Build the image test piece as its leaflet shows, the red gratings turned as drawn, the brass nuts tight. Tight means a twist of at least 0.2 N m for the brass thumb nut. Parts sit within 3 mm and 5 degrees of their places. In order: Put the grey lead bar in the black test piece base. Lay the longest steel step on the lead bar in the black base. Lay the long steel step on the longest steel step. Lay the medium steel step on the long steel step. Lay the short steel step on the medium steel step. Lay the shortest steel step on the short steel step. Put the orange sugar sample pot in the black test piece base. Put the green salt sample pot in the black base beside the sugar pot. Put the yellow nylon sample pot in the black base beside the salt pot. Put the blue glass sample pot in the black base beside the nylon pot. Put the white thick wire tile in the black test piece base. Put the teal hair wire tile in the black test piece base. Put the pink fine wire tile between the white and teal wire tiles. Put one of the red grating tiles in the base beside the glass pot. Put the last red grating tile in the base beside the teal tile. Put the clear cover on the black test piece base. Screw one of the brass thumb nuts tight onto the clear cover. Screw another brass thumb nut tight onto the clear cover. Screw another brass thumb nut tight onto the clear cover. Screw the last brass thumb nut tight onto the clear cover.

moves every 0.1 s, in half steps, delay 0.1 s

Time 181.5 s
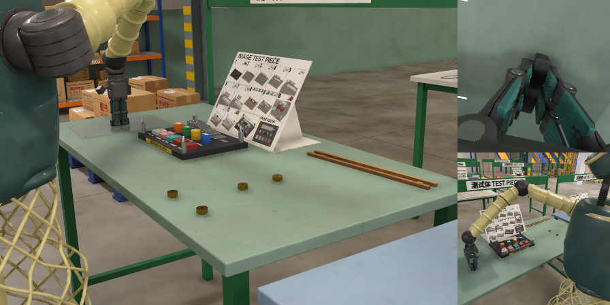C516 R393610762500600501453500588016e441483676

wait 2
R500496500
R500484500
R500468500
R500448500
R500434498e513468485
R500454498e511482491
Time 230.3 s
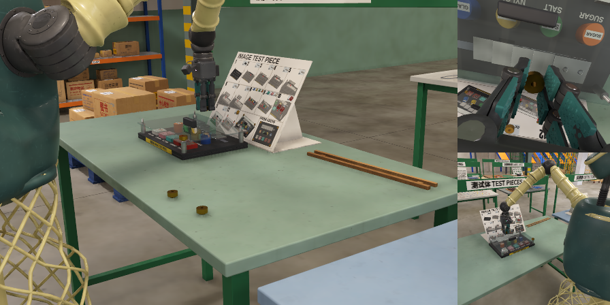C516 R475587709500600499450501587021e496451618

R451496614502440500500
R454502608502448500500
R466512577502466502500
R481518542502486500500
R493514515502496500500
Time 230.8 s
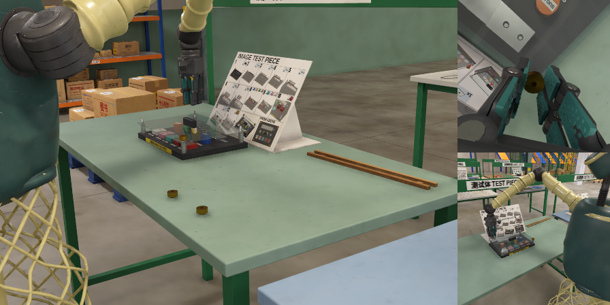C516 R464588735500600499417500555021e490465637

hold
hold
hold
R509508507
R515516513
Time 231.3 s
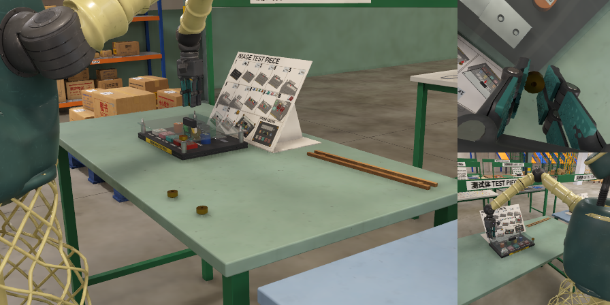C516 R463589737500600500416500555021e489467639

R511518509
R504514502
R500508498
R498506500
R498508500
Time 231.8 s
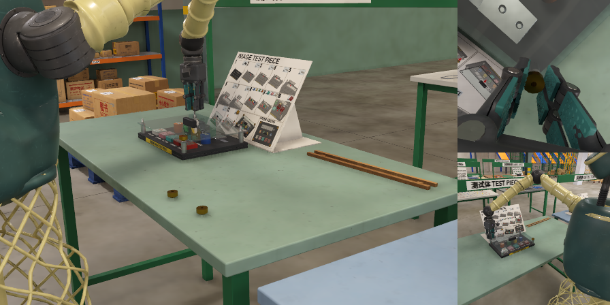C516 R465593738500600500416500555021e490470641

R500508500
R500510500e506510502
R500512500
R500510500
hold
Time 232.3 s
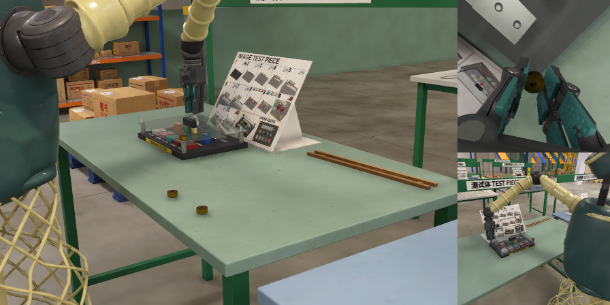C516 R465596738500600500416500555021e490472642

hold
R500504500500546500500
R500502500500594500500
R500502500500612498500
R500502500500614498500e451464520
R500502500500614498500
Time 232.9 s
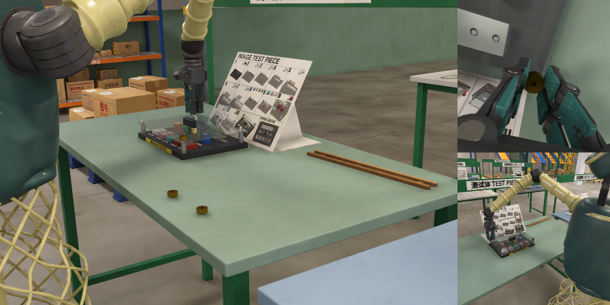C516 R465596738499600500459499591021e484466644

R502502500500614498500
R500502500498618500500
R500502500498618500500
R500502500498618498500
R502502500498618498500
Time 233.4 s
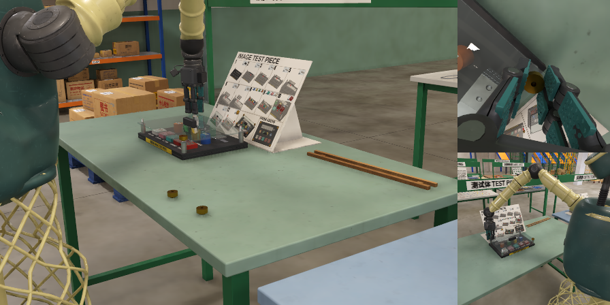C516 R465596738499600501563500578021e469457650

R500502500498616498500
R502502500498616498500
R502502500498616498500
R502502500498618498500
R500502500500616498500
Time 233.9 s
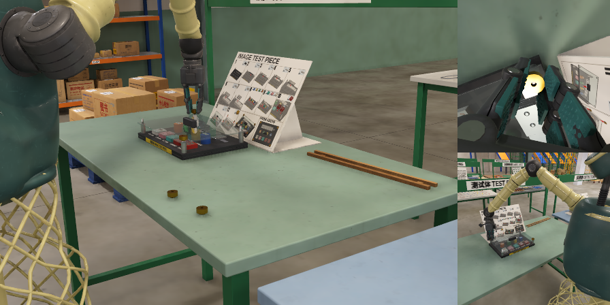C516 R465596738499600500599501488021e448451657

R502502500500616498500e428500524
R502502500498618500500
R502502500500618500500
R502502500500616498500
R500502500498614498500
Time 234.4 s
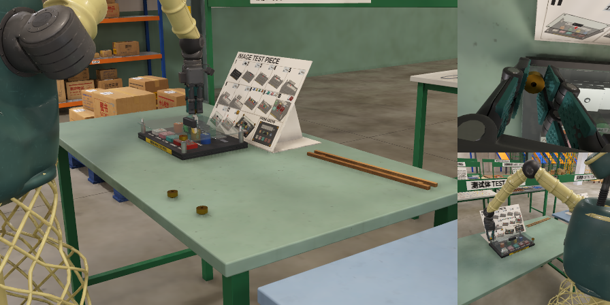C516 R465596738499600500521500402021e429452664

R500502500500606498500
R500502500500594498500e457514513
R502502500498588498500e486506505
R502502500500586500500e502502502
R502502500500586500500e496502502
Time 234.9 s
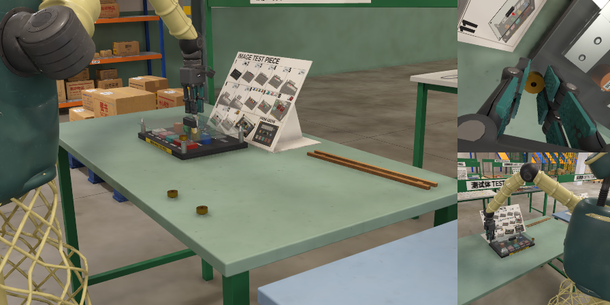C516 R465596738500600500431500428021e416455668

R502502500500568500500e494504502
R500502500500536500500
R500502500500510500515e504500500
R500500500500500500512e514496497
R500500500498480500500e535490489
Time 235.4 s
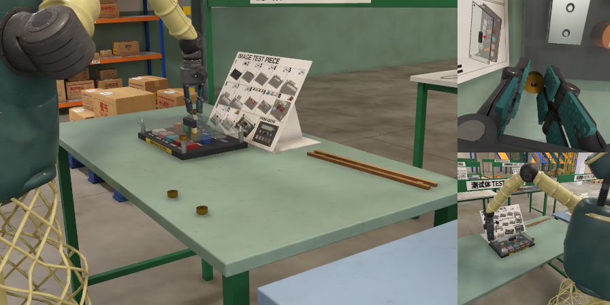C516 R465596738500600500405500469021e415455668

R500498500500444500500
R500498500500416500500
R500498498500398500500e569486479
R498500500500388500500
R500500500500384500500
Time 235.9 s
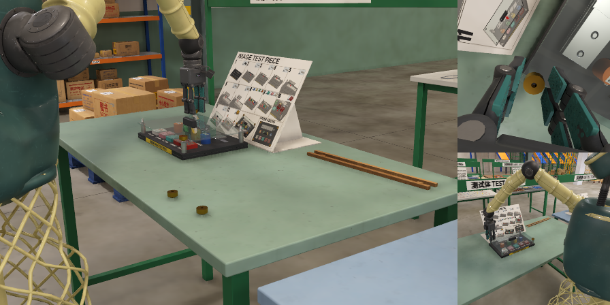C516 R465596738500600500438500422033e428452664

R500500500500384500500
R500498500500396500500
R500500500498408500500
R498500500498408500500
R500500500500398502500
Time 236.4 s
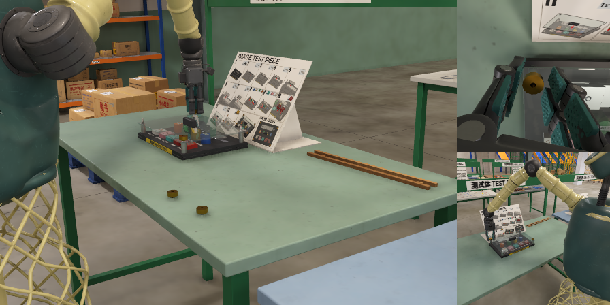C516 R465596738501600500535500406033e446451658

R500498498500390502500
R500500498500386500500
R498500500500384500500
R498500500500384500500
R500500500500384500500
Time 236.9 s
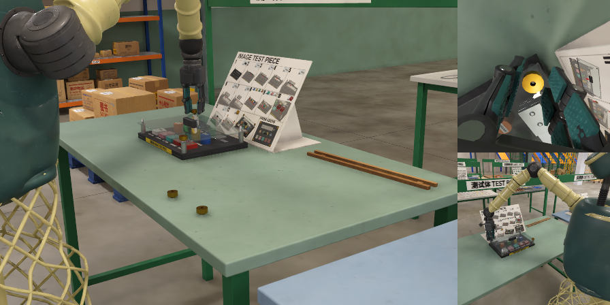C516 R465596738500600500599500484033e464455652

R500500500500384500500e570536474
R500500500500386500500
R500500500500386502500
R500500500500388502500
R500500500500388500500
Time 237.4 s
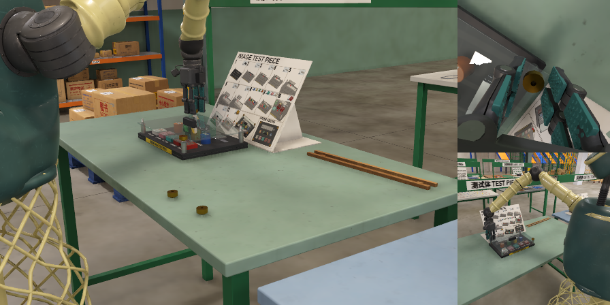C516 R465596738500600500558500581033e481464645

R498500500500390500500e543538483
R498500500500390500500
R500500500500394500500e537536483
R500500498500394500500
R498500500500394500467
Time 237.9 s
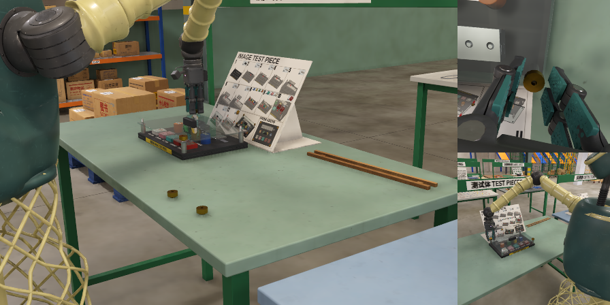C516 R465596738500600500458500591033e493475641

R498500500500422500500e521526490
R498502500500466500500
hold
hold
R500502500500528500500e485480507
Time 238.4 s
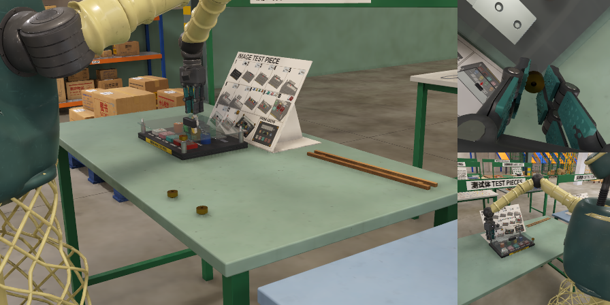C516 R465596738500600500416500554021e497480639

R500502500500572500500
R500502500500600500500
R500502500500608500500
R500502500500608500500e463464515
R500502500500608500500
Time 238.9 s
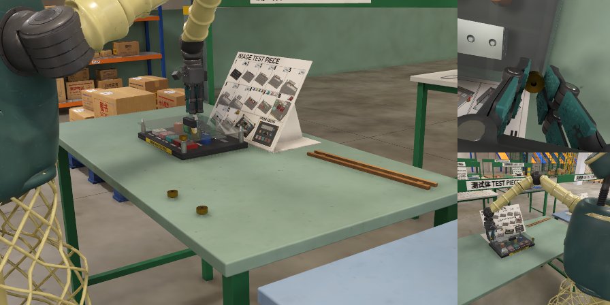C516 R465596738500600500458500591020e490472642

R500502500500612498500
R500502500500614498500e449464520
R500502500500616500500
R500502500498616500500
R500502500498618498500
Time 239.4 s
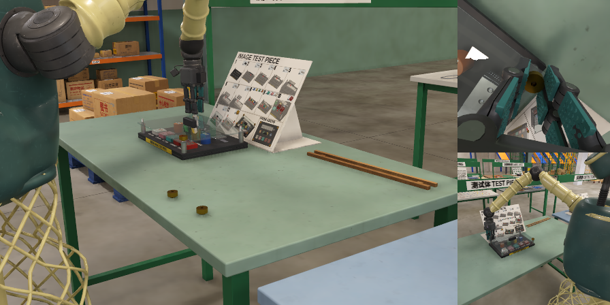C516 R465596738499600501568500574020e478462646

R500502500498618498500
R500502500498618498500
R500502500498616498500e432480527
R500502500498616498500
R502502500500618500500
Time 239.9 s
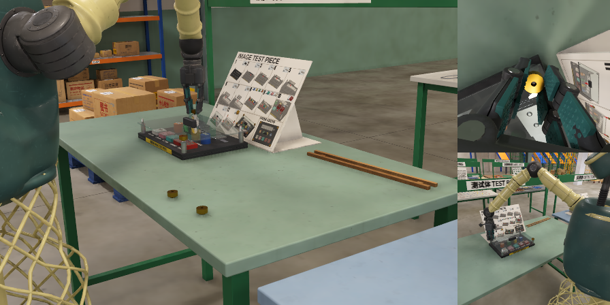C516 R465596738500600500596500471020e459454653

R502502500500618498500
R500502500498616498500
R500502500498616500500
R500502500498616498500
R502502500498616498500e426506526
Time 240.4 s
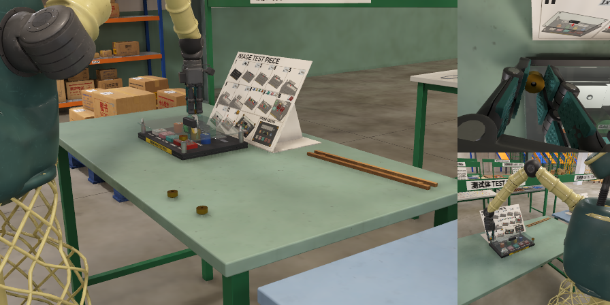C516 R465596738499600500514500401020e439451660

R500502500498616498500
R502502500498614498500
R500502500498602498500
R500502500500590498500
R500502500500570498500e467512511
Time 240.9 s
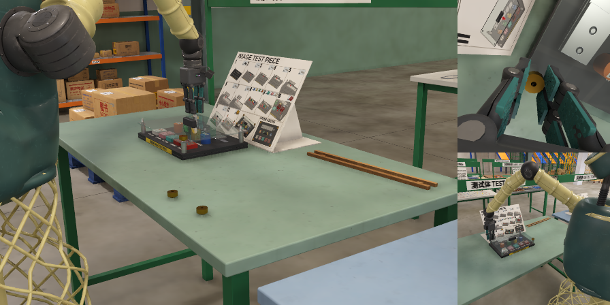C516 R465596738499600500420500440020e420453666

R502502500498536498500
hold
R502502500500500500500
hold
hold
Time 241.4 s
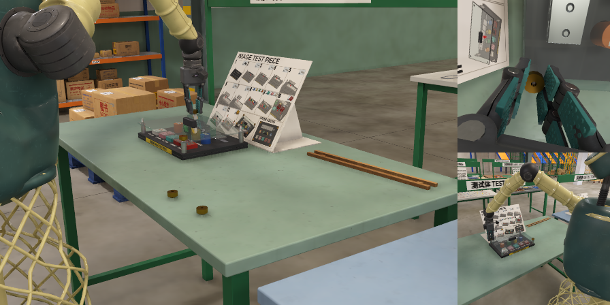C516 R465596738500600500405500469020e416455668

R500502500500498500514e508498497
R500500500500492500512e524494494
R502500500500458500500e549486486
R500498500500424500500
R500498500500404500500
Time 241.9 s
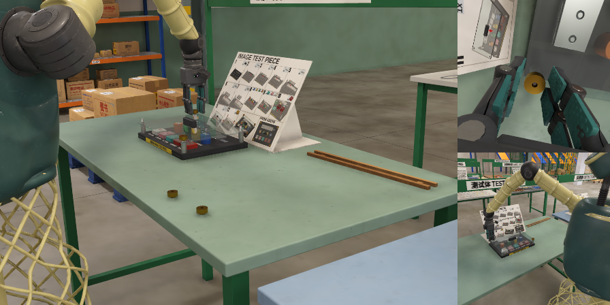C516 R466596738500600500414500449033e421453666

R498500500500392500500e572490476
R498500500500386500500
R500500498500384500500
R500500500500392500500
R498498500500404500500
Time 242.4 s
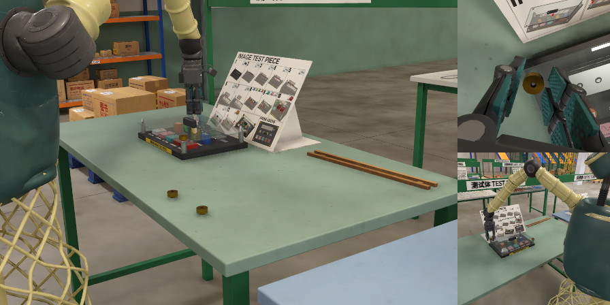C516 R465596738500600500491500400033e440451660

R500498500498410500500
R500500500498404500500
R500500500500392502500
R500500500500384502500
R500500498500384500500
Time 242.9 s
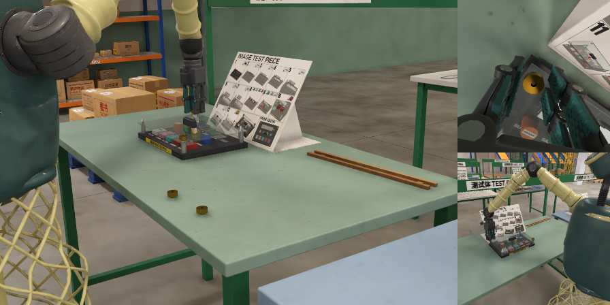C516 R465596738500600500583500445033e456453655

R500500500500384500500
R498500500500384500500
R500500500500384500500
R500500500500382500500e568538475
R498500500500384502500
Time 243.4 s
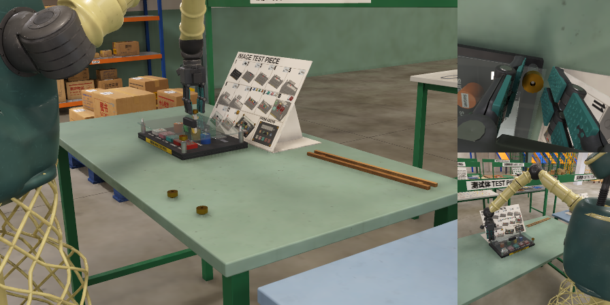C516 R465596738501600500586500551033e474460648

R500500498500388502500
R500500498500390500500
R498500500500390500500e543538483
R498502500500392500500
R500500500500394500500
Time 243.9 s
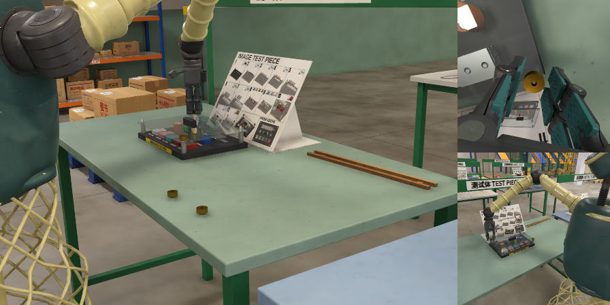C516 R465596738500600500496500600033e489470643

R498500500500392500500e535538485
R498500500500394500500
R500502500500408502467
R498500500500448502500
hold
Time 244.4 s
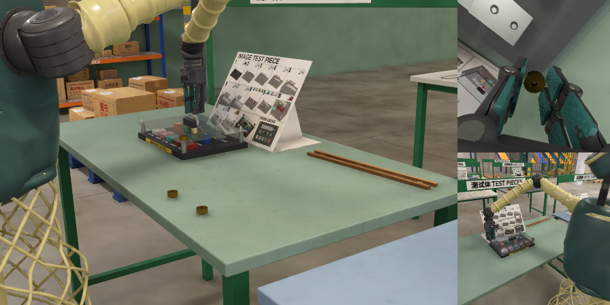C516 R465596738500600500417500556022e497479639

R500502500
R500502500500514500500
R500502500500554500500e477472510
R500502500500592500500
R500502500500606498500e465462515
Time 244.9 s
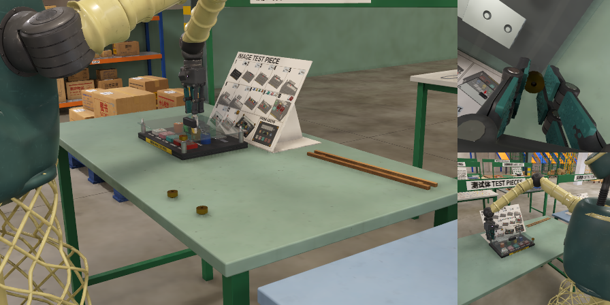C516 R465596738499600500434499575021e495477640

R500502500500608498500
R500502500500610500500
R500502500500610498500e457464517
R500502500498612498500
R500502500498614500500
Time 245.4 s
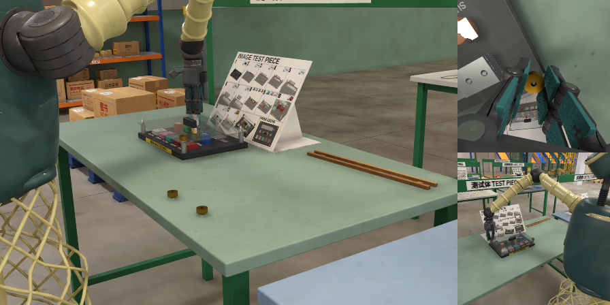C516 R465596738500600500532500595021e485467644

R500502500500616500500
R500502500498618498500
R500502500498618498500e436470527
R500502500498618498500
R500502500500618498500
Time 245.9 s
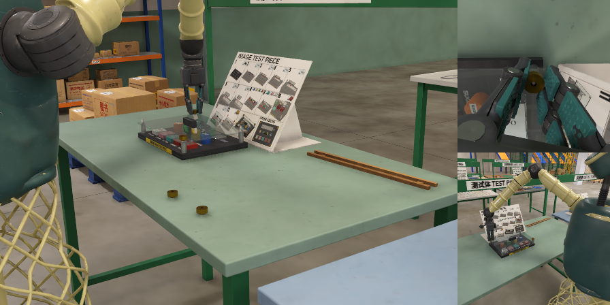C516 R465596738499600500599500513021e470458650

R500502500498616498500
R500502500498616498500
R500502500500618498500
R500502500500618498500e426492526
R500502500498616498500
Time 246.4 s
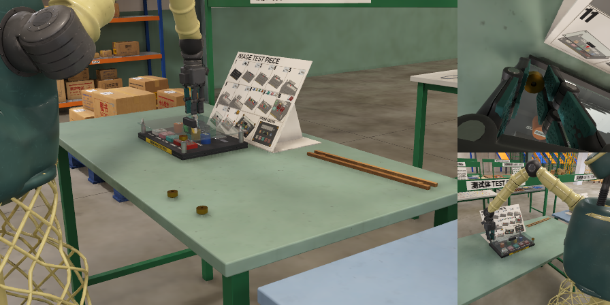C516 R465596738499600500554501416021e450452657

R500502500498616498500
R500502500498616498500
R500502500498616498500
R500502500498616498500
R500502500498616498500
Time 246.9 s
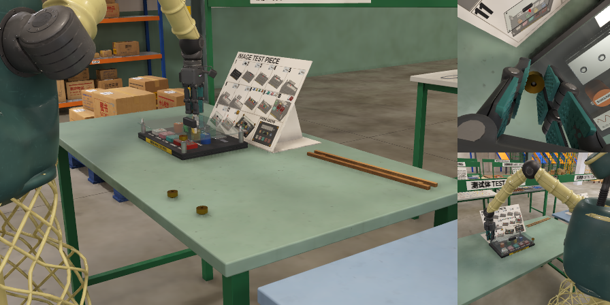C516 R465596738499600500448500415021e430452663

R500502500500614498500e430520524
R500502500500580498500
R500502500500534498514
R502502500500506500512
R500500500e510498497
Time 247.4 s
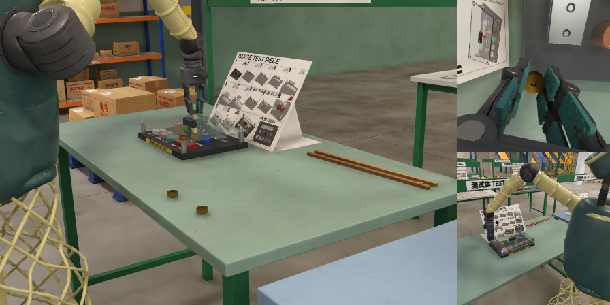C516 R465596738500600500405500469027e415455668

Re508496497
hold
R500498500500472498500e531490492
R500500500500432498500
R502500500500408500500
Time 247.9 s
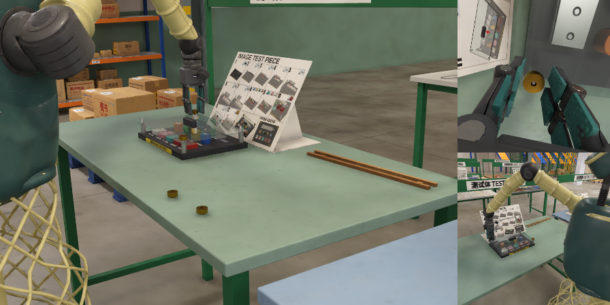C516 R465596739500600500411500454033e419454667

R500500498498396500500
R498498500498386500500
R498498500500384502500e582494473
R500500500500388502500
R502500500500400500500
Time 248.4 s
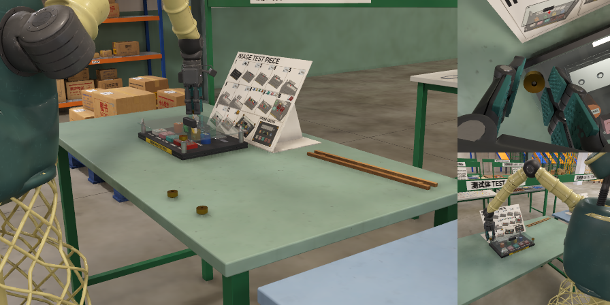C516 R465596738500600500495500400033e438451661

R500500500500410500500
R496498500500408500500
R498500498500394500500
R502500498500388500500
R500500500500384502500
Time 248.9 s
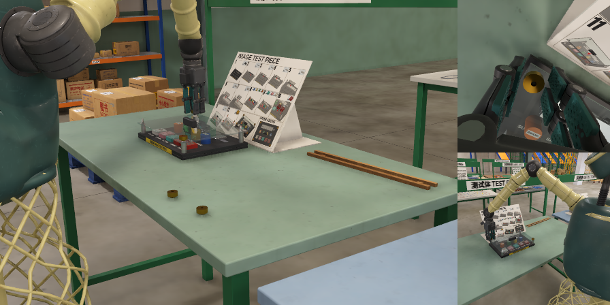C516 R465596738501600500580500440033e454452655

R498500500498384500500
R500500500500384500500
R498500500500384500500
R500500500500384500500e566536475
R500500500500384500500
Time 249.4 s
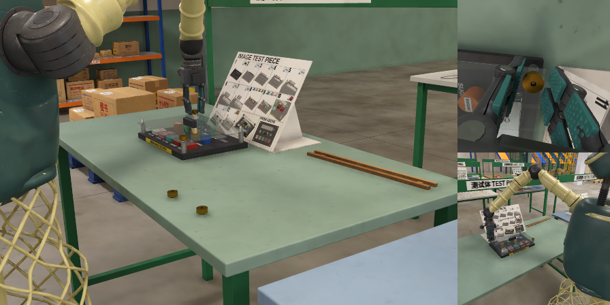C516 R465596738501600500589500545033e472459649

R500502500500386502500
R498500500500390502500
R498500500500388500500e547538480
R498500500500390500500
R500500498500392500500
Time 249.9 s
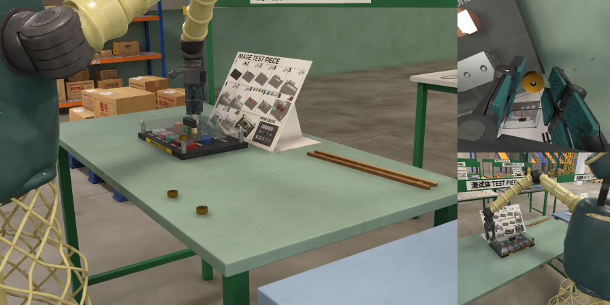C516 R465596738500600500512500599033e487469643

R500500500500394500500e537536483
R500500500500394500500
R500500500500400500500
R498500500500434500500
R498500500500476500500
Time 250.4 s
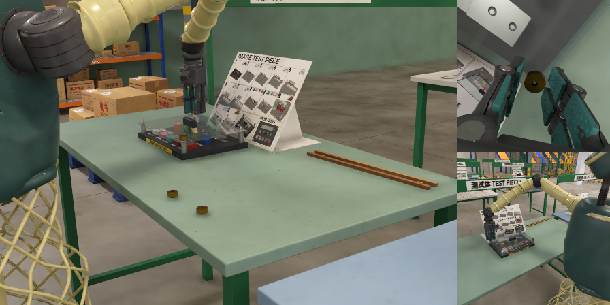C516 R465596738500600500419500558033e496478639

hold
hold
R500500500500500500467
R498500500
R498502500
hold
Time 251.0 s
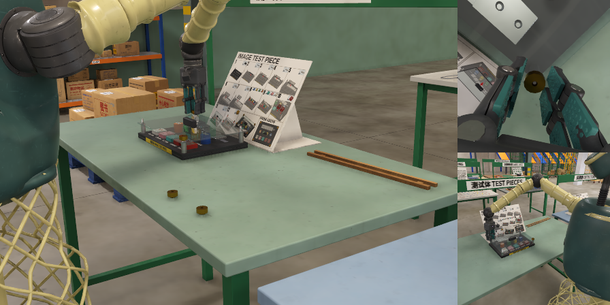C516 R465596738500600500416500554022e496479639

hold
hold
R500502500500522500500
R500502500500564500500
R500502500500596500500
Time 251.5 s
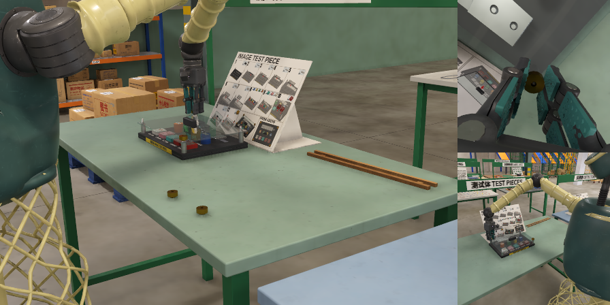C516 R465596738500600500424500565021e496479640

R500502500500606500500
R500502500500606500500
R500502500500608498500
R500502500500612498500
R500502500500612498500e451464520
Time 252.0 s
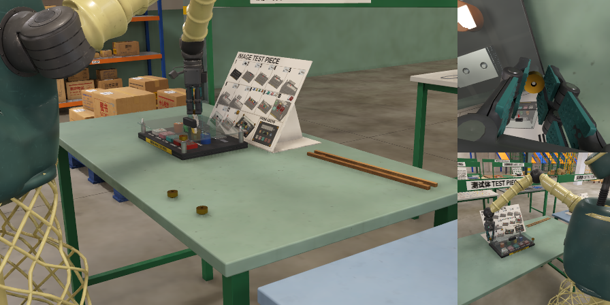C516 R465596738499600500515500599021e486468644

R500502500500614498500
R500502500498616498500
R500502500498618498500
R500502500500618498500
R500502500500618498500e434474525
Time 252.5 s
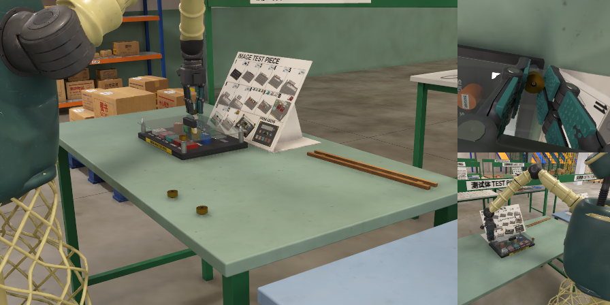C516 R465596738500600500595500530021e471459649

R500502500498616498500
R500502500498616500500
R500502500500618498500
R500502500500618498500
R500502500498616498500
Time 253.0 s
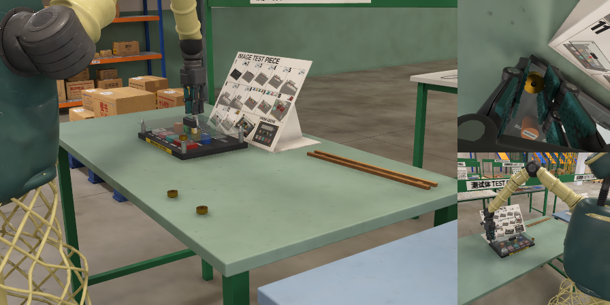C516 R465596738500600501568501427021e452452656

R500502500498616498500
R500502500498616498500
R500502500498616498500e428506526
R500502500498616498500
R500502500498616500500
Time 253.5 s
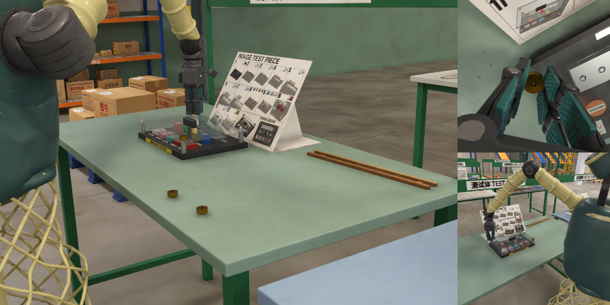C516 R465596738500600500464500407021e432452663

R500502500500604500500
R500502500498592498500
R500502500498576498500e459514513
R500502500500542498500
R502502500500512498514
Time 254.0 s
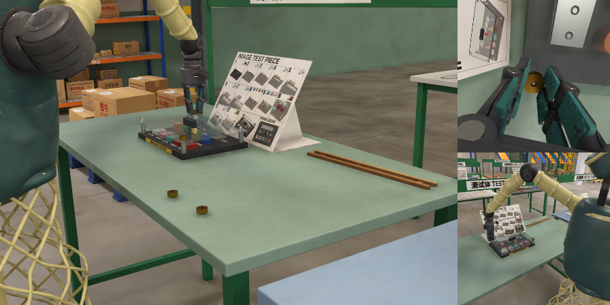C516 R465596738499600500406499467021e416455668

R500500500500500498512e506498498
R500500500e514494495
Re508496497
R500498498500488500500
R498498500500452500500e543490487
